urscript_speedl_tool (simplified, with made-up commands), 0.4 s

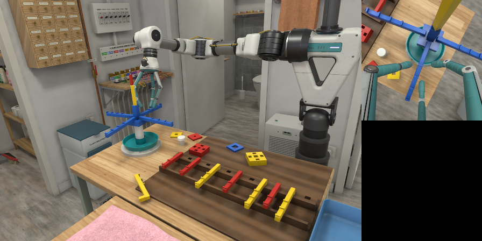R -164 332 1018, -11 95 -29, -78 10 61, 50, tips 0 -31 199, 27 15 200, -27 16 199. Base. Camera 1339, -3 38 93, 100 7 0

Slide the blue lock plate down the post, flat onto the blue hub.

speedl(in_tool([0.001, 0.000, 0.002, 0.00, 0.00, 0.00]), a=5)
rq_move(183)
set_thumb([0.000, 0.000, 0.000])
set_index([0.000, 0.000, 0.000])
set_middle([0.000, 0.000, 0.000])
set_base([0.000, 0.000, 0.000])
